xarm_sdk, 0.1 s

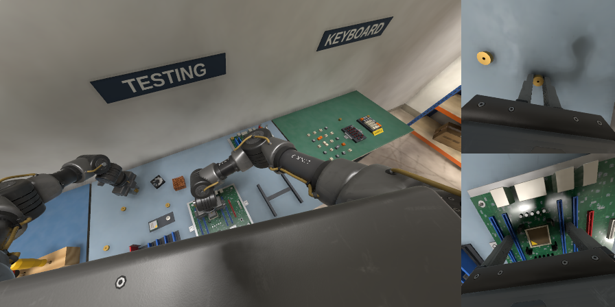R 301 40 37, 0 0 -100, 22 -98 0, 108. L 500 427 17, 0 0 -100, 95 -31 0, 20. Base. Camera 119 -14 814, 53 -11 -84, -20 -98 0
right.set_servo_cartesian([301.0, 39.7, 36.9, 179.9, 0.1, 12.5])
right.set_gripper_position(833)
left.set_servo_cartesian([499.8, 427.0, 17.3, 179.9, 0.2, 72.1])
left.set_gripper_position(155)
base.move(0.0, 0.0, 0.0)

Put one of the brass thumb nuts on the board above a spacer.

right.set_servo_cartesian([302.8, 33.9, 57.4, 179.7, -0.4, 12.5])
left.set_servo_cartesian([497.8, 419.9, 29.8, 179.9, 0.2, 72.4])
left.set_gripper_position(0)
